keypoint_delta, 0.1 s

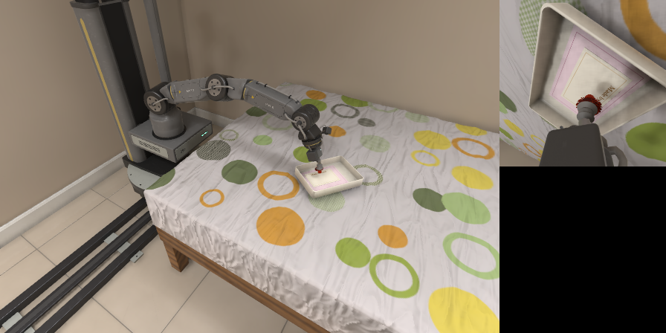R 254 630 729, 36 90 -25, -79 44 44, 0. Base. Camera 674, 0 65 76, 100 0 0

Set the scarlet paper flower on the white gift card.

R507510499490505500490503500
